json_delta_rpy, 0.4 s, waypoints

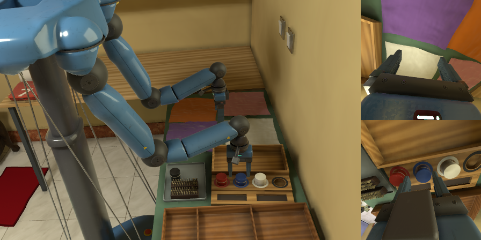R 534 -91 855, 0 0 -100, 99 -14 0, 58. L 507 287 900, 0 0 -100, 0 100 0, 94. Base. Camera 345 -1132 1798, -1 84 -54, 100 -4 -9

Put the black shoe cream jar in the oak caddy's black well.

{"right": {"position": {"x": -143.8, "y": 40.1, "z": 17.6}, "rotation": {"roll": 0.0, "pitch": 0.1, "yaw": 0.1}}, "left": {"position": {"x": -0.2, "y": 0.0, "z": 0.1}}}
